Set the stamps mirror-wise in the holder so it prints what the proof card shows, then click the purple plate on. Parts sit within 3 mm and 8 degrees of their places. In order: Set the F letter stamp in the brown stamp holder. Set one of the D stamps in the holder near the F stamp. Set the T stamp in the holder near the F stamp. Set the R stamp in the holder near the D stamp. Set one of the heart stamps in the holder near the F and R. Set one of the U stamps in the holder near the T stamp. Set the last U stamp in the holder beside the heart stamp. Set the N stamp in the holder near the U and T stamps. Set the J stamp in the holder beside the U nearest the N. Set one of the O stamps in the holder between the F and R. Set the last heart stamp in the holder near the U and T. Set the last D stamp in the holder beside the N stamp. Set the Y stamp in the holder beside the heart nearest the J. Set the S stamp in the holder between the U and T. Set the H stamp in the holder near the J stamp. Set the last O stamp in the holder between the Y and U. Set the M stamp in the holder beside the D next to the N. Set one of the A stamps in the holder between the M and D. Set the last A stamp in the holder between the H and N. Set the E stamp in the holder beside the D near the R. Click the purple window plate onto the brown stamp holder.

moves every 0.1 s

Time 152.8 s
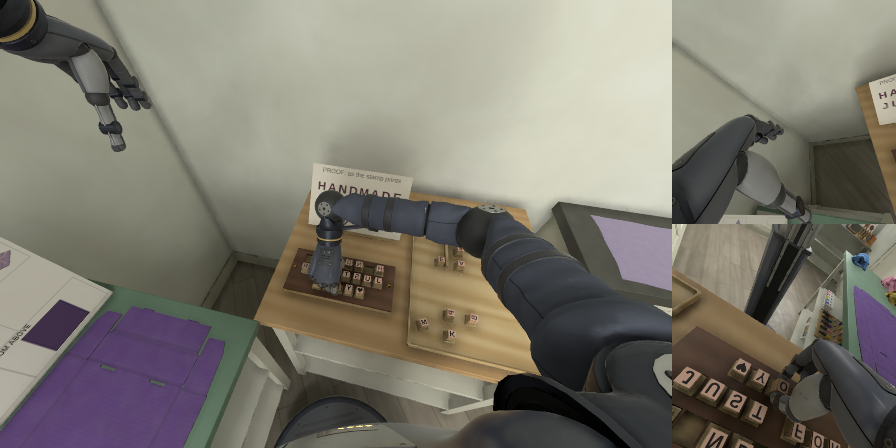C550 R500655327509600502476504403004t516533624i517560626m507545563r490542556l478542551e567589320 L425547339500600500522500402096t515512623i521394624m504394625r487393622l472396602e376538269

R504502501498500510500
hold
R500501500
hold
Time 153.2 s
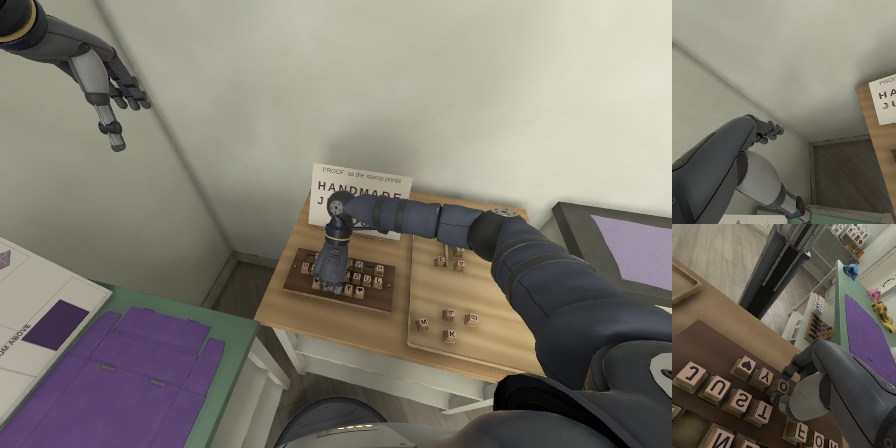C550 R500656327500600500476500403004t516533624i516560626m507545563r490542556l478542551e571590319 L424547339500600500522500402096t515512623i521394624m504394625r487393622l472396602e376538269

hold
hold
hold
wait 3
Rt504518494r500501500
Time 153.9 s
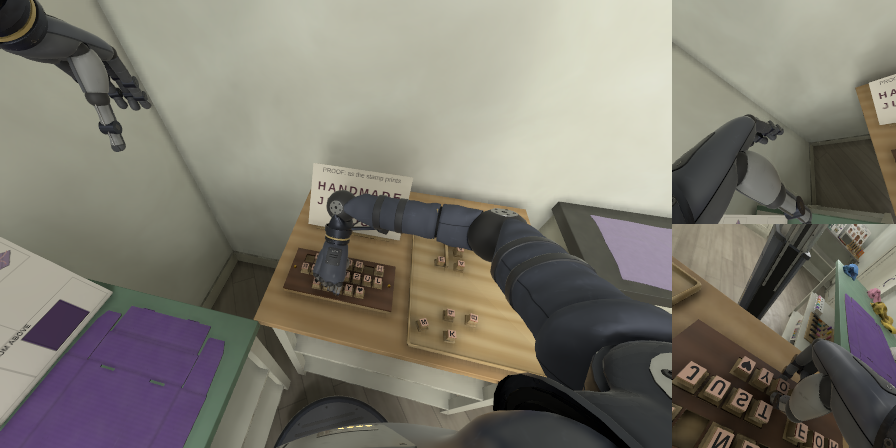C550 R500656327500600500476500403004t516533624i516560626m507545563r490542556l478542551e571590319 L425547339500600500522500402096t515512623i521394624m504394625r487393622l472396602e376538269

hold
hold
hold
hold
hold
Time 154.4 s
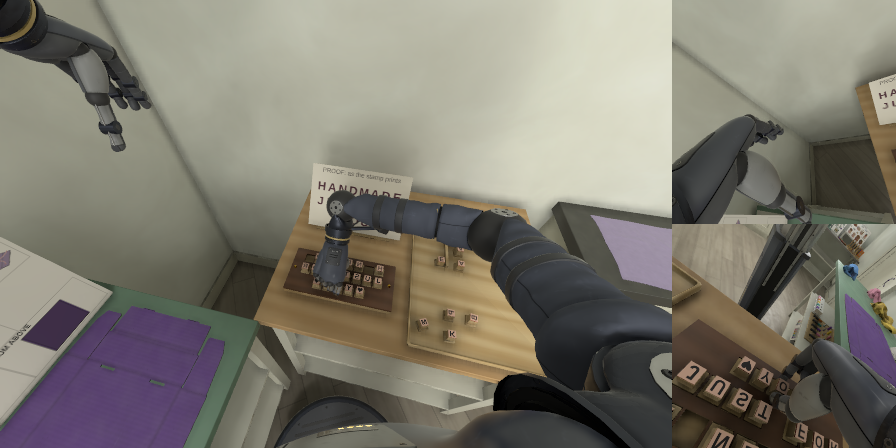C550 R500656327500600500476500403004t516533624i517560626m507545563r490543556l478542551e570590319 L425547339500600500522500402096t515512623i521394624m504394625r487393622l472396602e376538269

hold
hold
hold
hold
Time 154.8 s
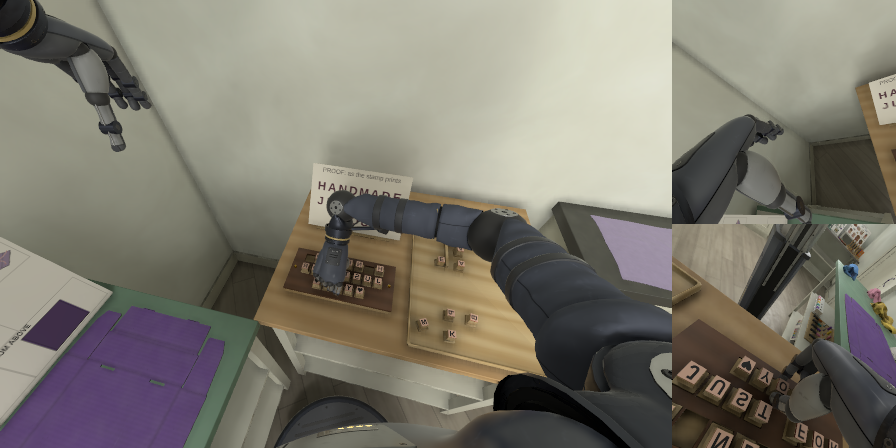C550 R500656327500600500476500403004t517533624i517560626m507545563r490543556l478542551e570590319 L425547339500600500522500402096t515512623i521394624m504394625r487393622l472396602e376538269

hold
hold
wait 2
R500500500t502512496i501488496
Rt500503499i500497499
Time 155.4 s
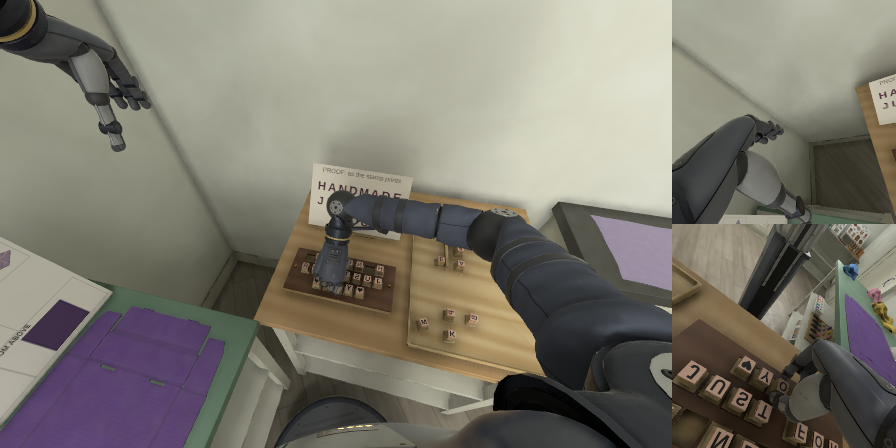C550 R500656327500600500476500403005t517533624i516560626m507545563r490543556l478542551e570590319 L425547339500600500522500402096t515512623i521394624m504394625r487393622l472396602e376538269

Rt500499500i500501500
Rt500498500i500502500
R500499500t500497500i500503500
R500498500t500495500i500506500m500500501r500500501l500500501
